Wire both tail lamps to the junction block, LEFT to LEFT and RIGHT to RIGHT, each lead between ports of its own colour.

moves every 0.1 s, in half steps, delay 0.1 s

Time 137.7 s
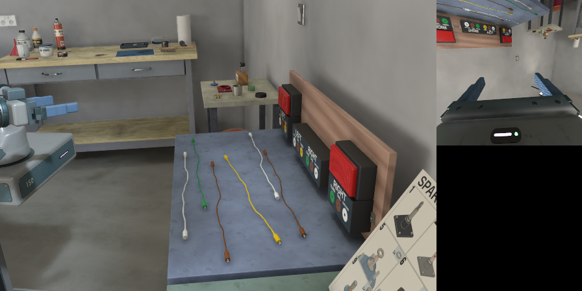C522 R410563481570510571428503570110e338490487

hold
B504500503
B516500510
B531501520
B544501530
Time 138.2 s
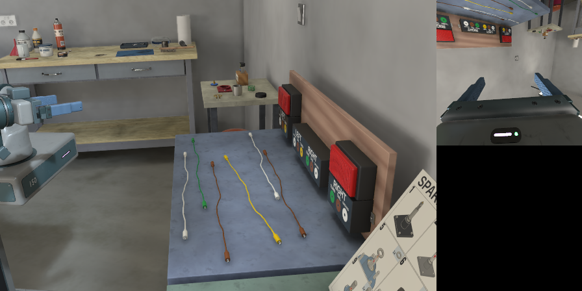C522 R414562481569509572427504569110e341490487

B553502535
R502500501 B558502537
B558502537
B552502533
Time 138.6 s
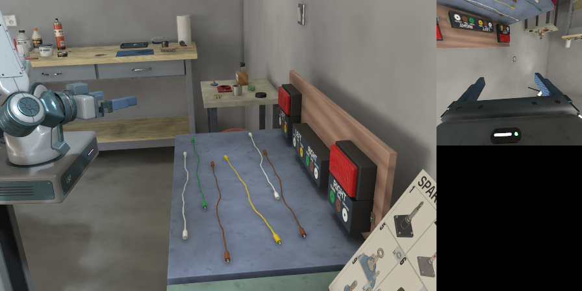C522 R444563489560510579420503560110e367490487

B542501527
B530501518
B515500508
hold
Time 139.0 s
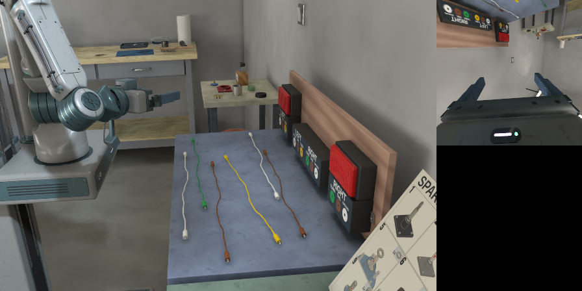C522 R464563497554510584416503554110e390490489

R494498498
hold
hold
hold
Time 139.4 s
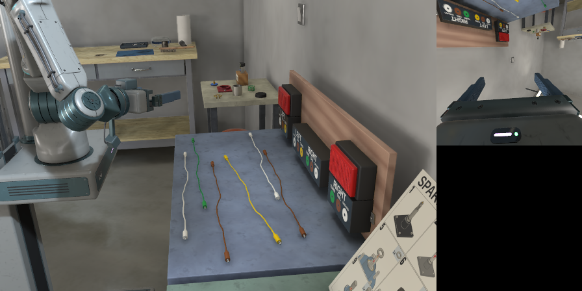C522 R463563496554510583416503554110e391490489

hold
hold
R503500502497498498500
R508502506493494493500
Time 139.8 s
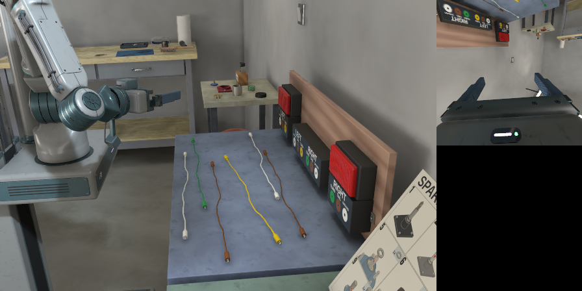C522 R463563496554510583416504554110e391490489

R518506510485488487500
R526508515479482481500
R532508520472478473500e530504499
R541510526468472466500e539504503
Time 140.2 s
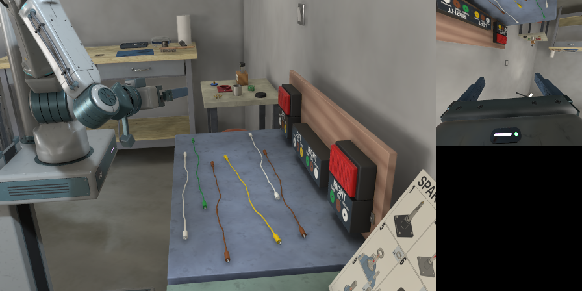C522 R467564499547514587412520543110e393491488

R549512534462466459500e543508501
R557512540461460451500e546510500
R562510548461456444500e554510503
R568510557460450438500e559510509
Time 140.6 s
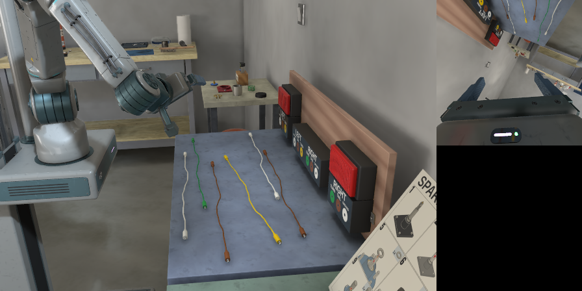C522 R479566507529528592418557508110e403493488

R572510565462446432500e561512513
R576508572464442429500e564514520
R579506582468440424500e567514527
R580500592472436422500e565514533
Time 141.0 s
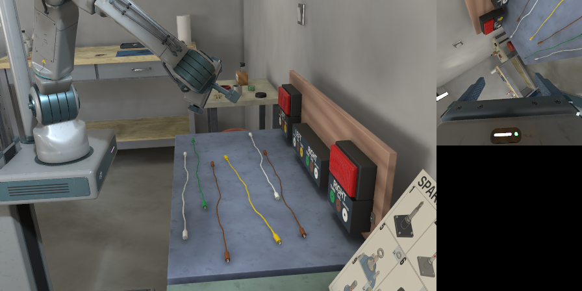C522 R495568521508544589463585461110e416496490

R577498602475436420500e564514537
R574494607480436420500e561514545
R568492613483436423500e558514550
R563488617485436426500e552514551
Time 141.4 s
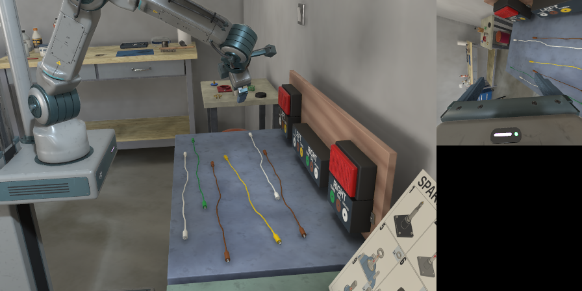C522 R512568544496559581538576447110e431499498

R553486617490440430500e547514552
R545484614492444434500e538512553
R535482607495448441500e534512553
R528482600497454449500e529510547
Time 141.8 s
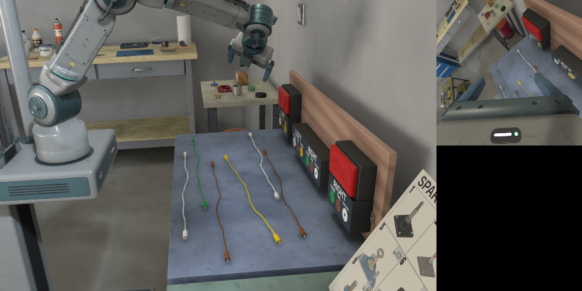C522 R523565569494568573588538472110e442502510

R522484588498460454500e522508542
R516486575499468463500e517508536
R512488557501476471500e512506528
R507490539500482478500
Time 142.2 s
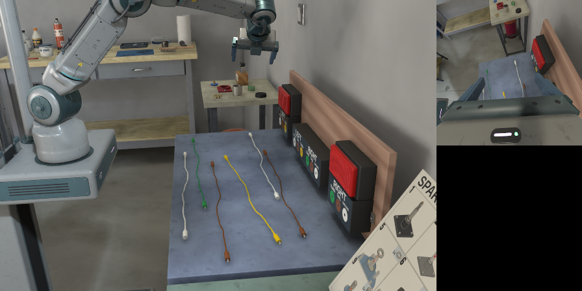C522 R528561587495571570600508499110e447505519

R504494522499490487500
R500498510501496496500
hold
R500500500
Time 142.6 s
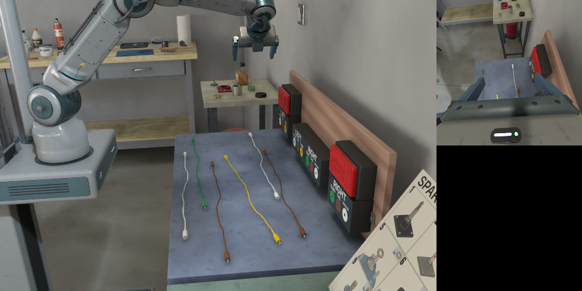C522 R528560592496571570600500506110e448505522

hold
hold
R498504499
R499512497e499510502
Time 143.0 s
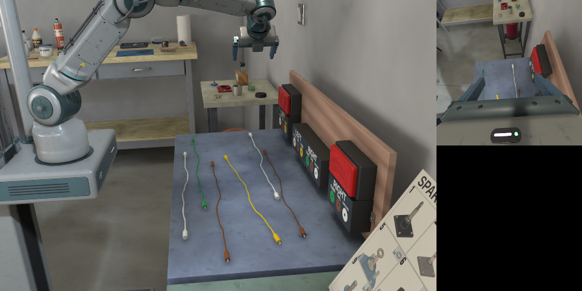C522 R528560592496571570600500506110e449505522

R500520500e499524502
R500530500e500534500
R500538500e500538500
R500544500e500542500
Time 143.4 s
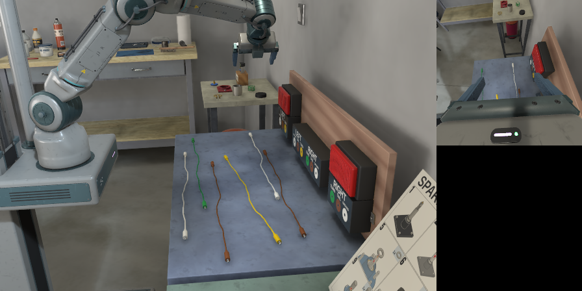C522 R528566592496571570600500506110e448510522

R500552500e501544498
R500550500e501544498
R501546498e501542498
R500540500e500540500
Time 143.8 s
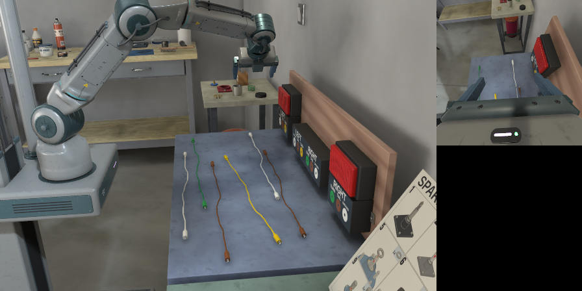C522 R528577592496571570600500506110e449519522

R500538500e500540500
R500536500e499540502
R500540500e500540500
R500540500e500540500
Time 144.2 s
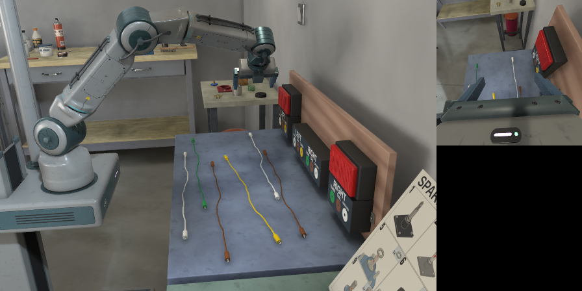C522 R528585592496571570600500506110e449528522

R498542499e500540500
R498540499e500540500
R500538500e500540500
R500540500e500540500
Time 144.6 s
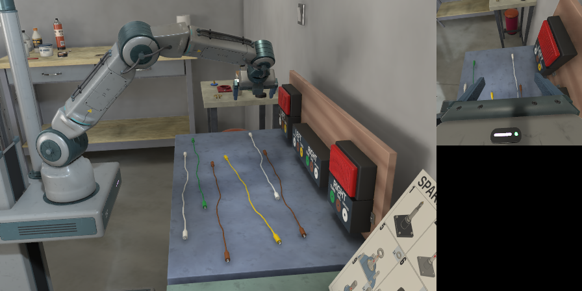C522 R528594592496571570600500506110e449537522

R500540500e500540500
R500536500e500540500
R500538500e500540500
R500542500e500540500
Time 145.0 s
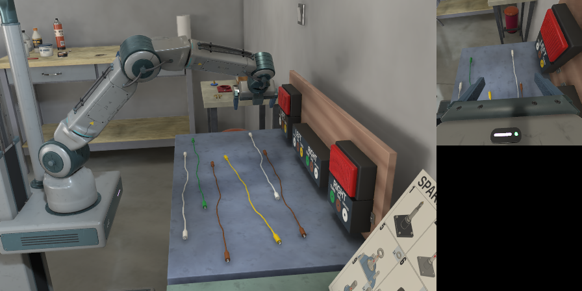C522 R528603592496571570600500506110e449546522

R500542500e500540500
R500538500e500540500
R500536500e500540500
R500538500e500540500
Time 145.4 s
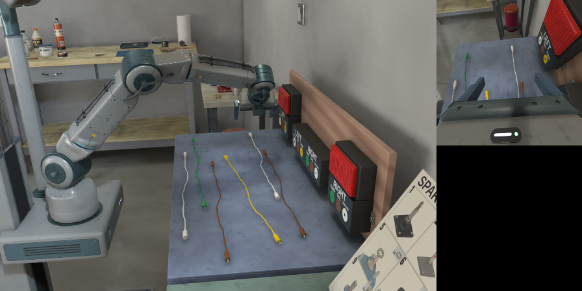C522 R528612592496571570600500506110e449554522

R500540500e500540500
R500540500e499540502
R500538500e499540502
R500534500e497540501
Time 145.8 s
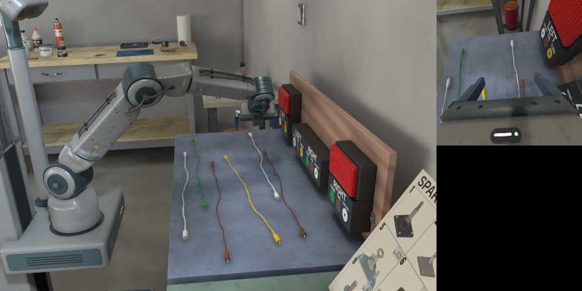C522 R528620592496571570600500506110e449563522

R500526500e497536501
R500518500e497524501
Re500510500
R498504499
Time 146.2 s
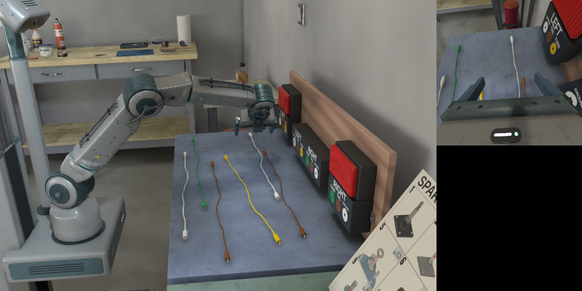C522 R528625592496571570600500506110e448570522

hold
R500502500
hold
R500502500500500500460
R507506500500500500460
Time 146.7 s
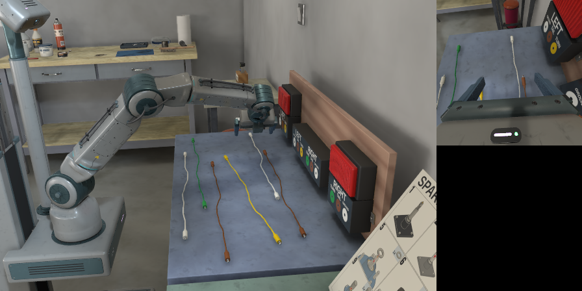C522 R528626592496571570600500506110e448571522

R514514500500500500460
R526526501500500500460
R535532502500500500464
R529530503
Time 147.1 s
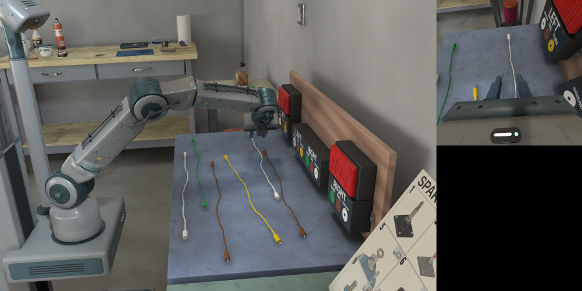C522 R532629592496571570600500506026e451573522

R517520500
R506508499
hold
hold
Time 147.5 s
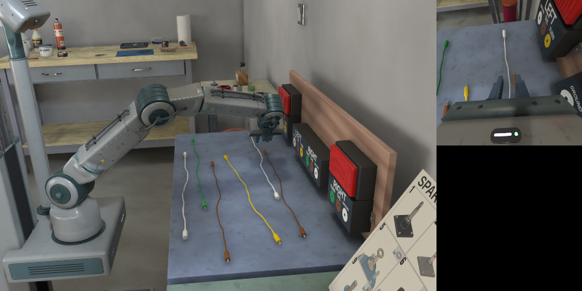C522 R536633592496571570600500506026e456578523

R500500500
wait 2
R505510503
R509522508
R515534513
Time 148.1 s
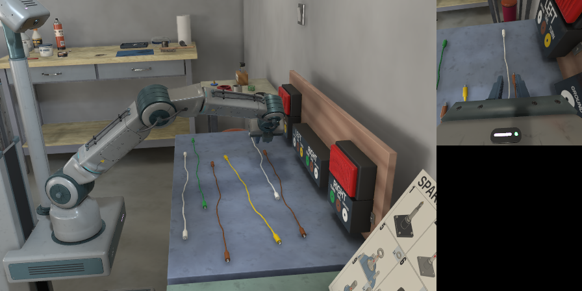C522 R536635592496571570600500506026e456579523

R519540515
R518540513
R511532508
R509518504
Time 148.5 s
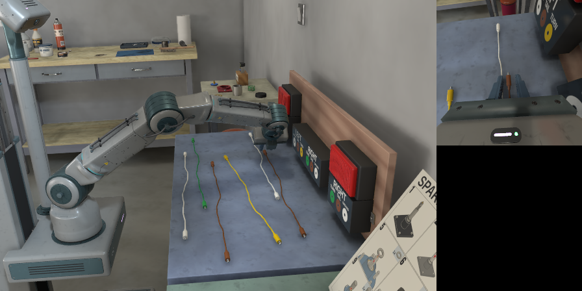C522 R540643595495571570600500506026e461584525

R509512501
R504508501
R503506499
hold
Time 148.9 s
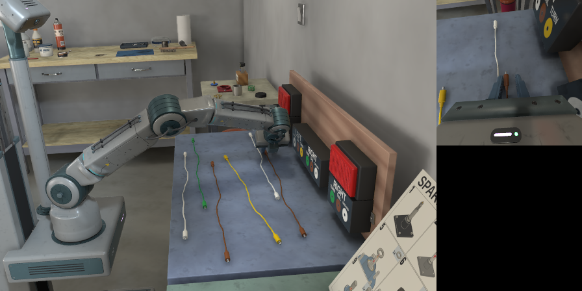C522 R541645596496571570600500506026e462586526

R500502500
R500500500500500500474
R500500500
hold
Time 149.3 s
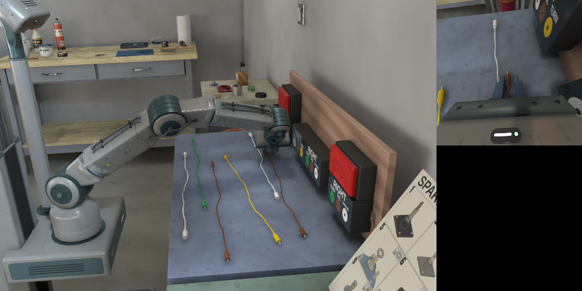C522 R542646596496571570600500506011e463587526

hold
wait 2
R501490503500504500500
R500474507500512500500
R499456516500520500500
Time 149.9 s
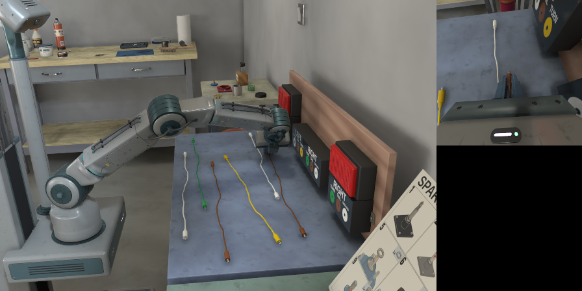C522 R542645596496571570600500505010e462586526

R498446523498528499500
R499454529498534499500
R500468532500536500500
R500484532500536500500
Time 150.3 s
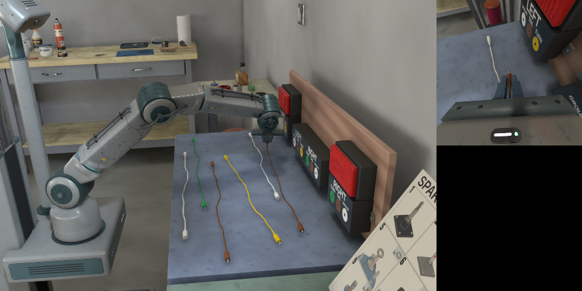C522 R542635601511572569599500485010e455576528

R498492530500538500500
R497494532500538500500
R498494530500538500500
R498494530500536500500
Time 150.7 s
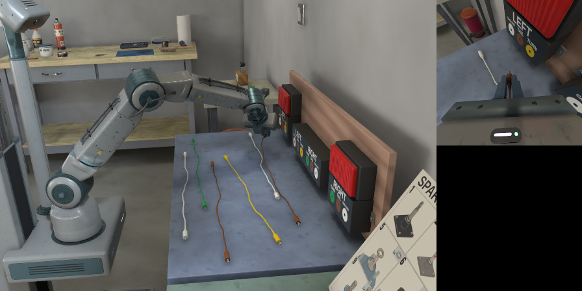C522 R541633608529571564591500458010e447568534

R498494530500536500500
R498496530498538499500
R498494530498538499500
R497494529500538500500
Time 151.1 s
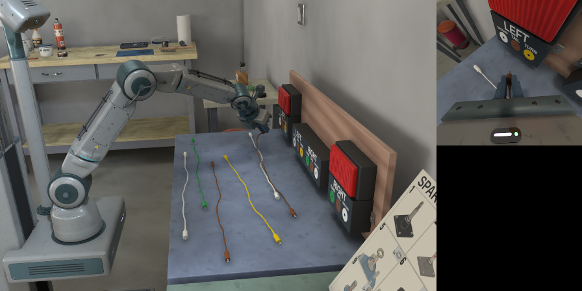C522 R541632614546571553576500435010e440563544

R498494528500538500500
R495496528500538500500
R495494528500538500500
R496494527500538500500
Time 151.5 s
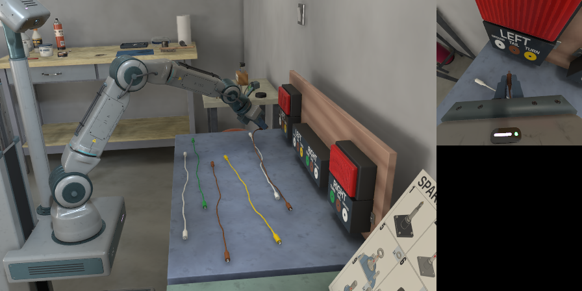C522 R541630621559571538555500416010e431562559

R499496526499538502500
R503500524499538502500
R511502520500536500500
R522510510499534497500
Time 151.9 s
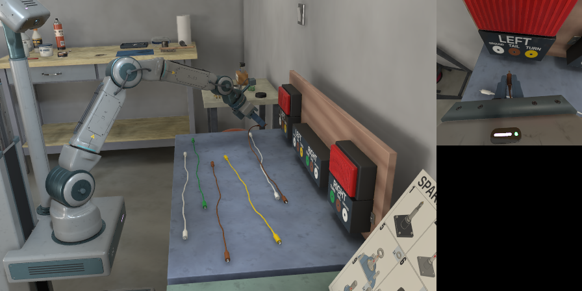C522 R540629626566572521529500404010e424566577

R532516503498530499500
R532514500500520500500
R524508500500510500500
R514504497500504500500
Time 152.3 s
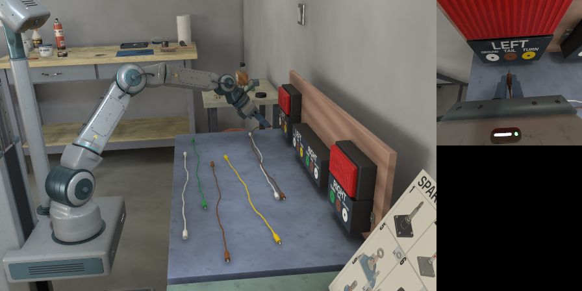C522 R546632628570571506509499400010e426575588

R507502500
hold
hold
hold
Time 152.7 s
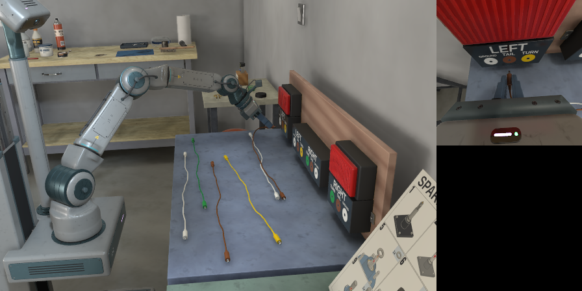C522 R548632628570571505507499400010e428577589

hold
hold
R501498498
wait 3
R506498499
R511494498
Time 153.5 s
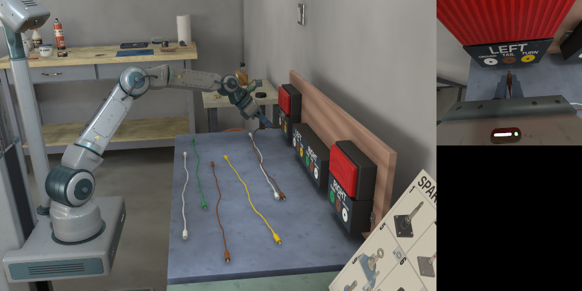C522 R548632628570571505507499400010e428577589

R517492497
R519492496
R520494499
R518496498
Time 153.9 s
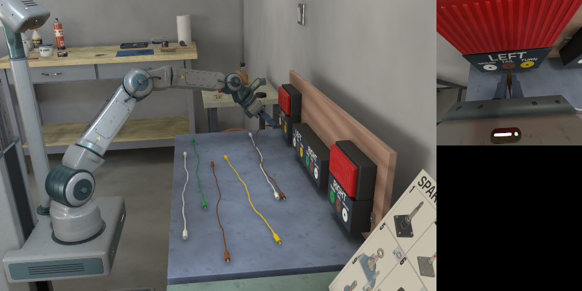C522 R552630627570571504507499400010e431578588

R517498500501500498500
R519500501
R519500501501500496500
R526500498
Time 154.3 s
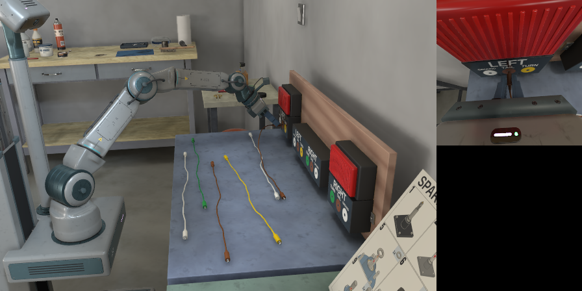C522 R555630628570571505507500400010e434581588

R528498498502500494500
R531498497
hold
R525498495
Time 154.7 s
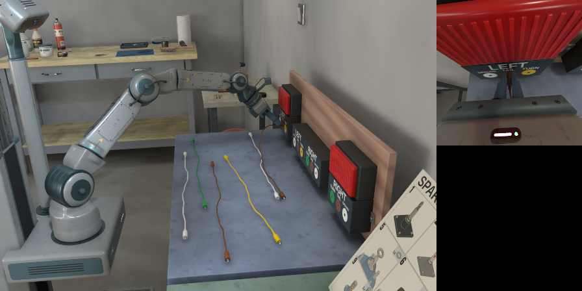C522 R557630628570571505507500400010e436582588

hold
hold
R512500496501502496500
R504500498499502497500
R501500496498502499500
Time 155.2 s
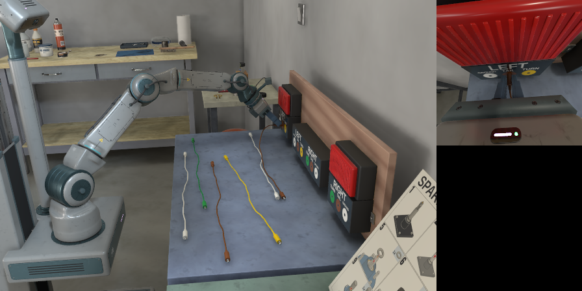C522 R557630628570572505507500400010e436582587

R499500494
R498500496498500499500
hold
hold
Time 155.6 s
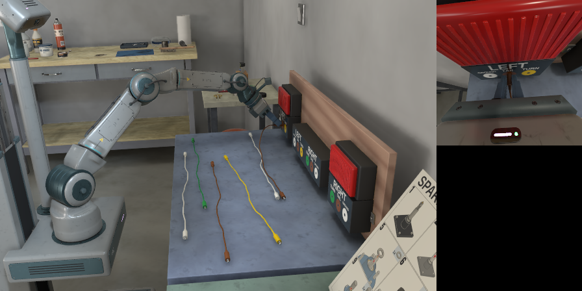C522 R557630628570571505507500400010e436582587

R501500496500502500515
R502500497500500500500
hold
hold
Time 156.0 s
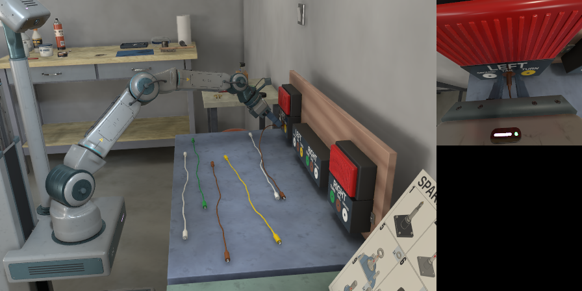C522 R557630627570571505508500400025e436582587

hold
hold
hold
hold
R494492498500502500500
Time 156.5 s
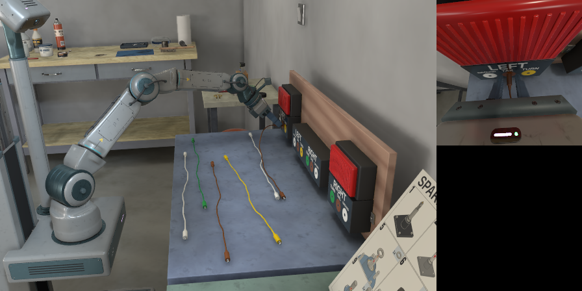C522 R557630628570571506508500400025e436582587

R487482494500506500500
R482474477500514500500
R481474457500522500500
R484486428499528502500
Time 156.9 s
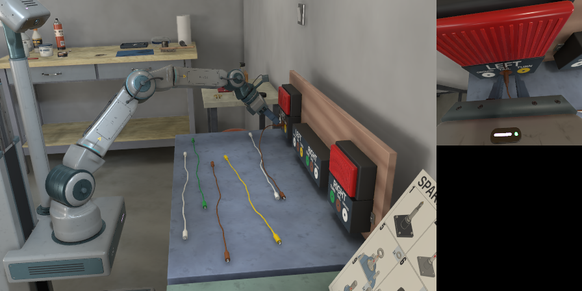C522 R554626624571571500500500400025e433580588

R489500404499532502500e477486501
R493506391501536503500e482490502
R493508391501538503500e488492499
R493510388499538502500
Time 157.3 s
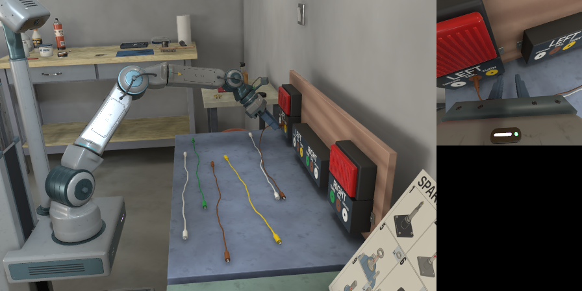C522 R551626604568572483476500403025e428576588

R493512388499536502500
R492510389500536500500
R490510388502538501500
R489510390501536503500
